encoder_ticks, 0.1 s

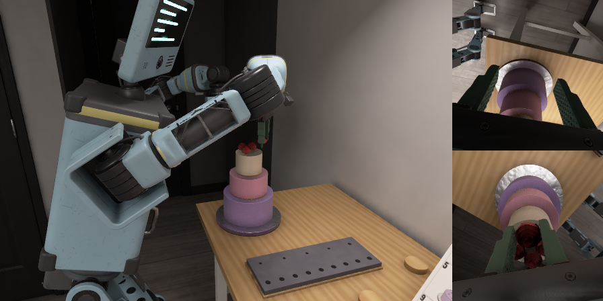R joints 137 10 -101 81 120 -89 110, 467 -3 1179, 0 0 -100, -67 -74 0, 30. L joints 130 64 -91 114 113 -96 -37, 403 287 1156, 0 -16 -99, 100 0 0, 70. Torso joints 474. Base. Camera 72 -913 1478, 27 91 -33, 96 -29 -1
3609,2157,895,2968,3413,1030,3301,30,3529,2772,1010,3344,3335,955,1631,70,474,0,0,2048

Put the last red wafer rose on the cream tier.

3615,2131,909,2957,3422,1024,3320,28,3530,2771,1010,3344,3335,955,1632,70,474,0,0,2048
